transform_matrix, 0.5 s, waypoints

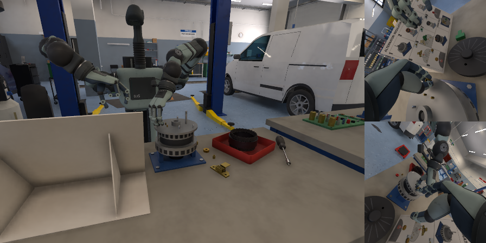R 551 -139 242, 3 21 -98, 11 97 22, 53, tips 13 7 104, 20 72 105, 6 72 106, -8 34 55. L 567 -4 164, 0 0 -100, -74 67 0, 1, tips 12 -33 104, 17 -48 105, 3 -46 105, -10 -42 103. Base. Camera 1192 -116 384, -90 30 -33, 31 95 1
right matrix: -0.993 0.114 0.031 0.551 0.118 0.970 0.213 -0.139 -0.006 0.215 -0.977 0.242; gripper: 0.053; thumb: 0.013 0.007 0.104; index: 0.020 0.072 0.105; middle: 0.006 0.072 0.106; ring: -0.008 0.034 0.055
left matrix: -0.674 -0.739 -0.003 0.567 -0.739 0.674 -0.005 -0.004 0.005 -0.001 -1.000 0.164; gripper: 0.001; thumb: 0.012 -0.033 0.104; index: 0.017 -0.048 0.105; middle: 0.003 -0.046 0.105; ring: -0.010 -0.042 0.103
base: 0.000 0.000 0.000

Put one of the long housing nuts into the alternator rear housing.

right matrix: -0.993 0.114 0.031 0.551 0.118 0.970 0.214 -0.140 -0.006 0.216 -0.976 0.241; index: 0.020 0.073 0.105; middle: 0.005 0.072 0.105; ring: -0.009 0.034 0.055
left matrix: -0.895 -0.445 0.000 0.567 -0.445 0.895 -0.008 -0.004 0.004 -0.008 -1.000 0.165; gripper: 0.003; thumb: 0.012 -0.032 0.104; index: 0.018 -0.048 0.105; middle: 0.003 -0.047 0.105; ring: -0.010 -0.044 0.102
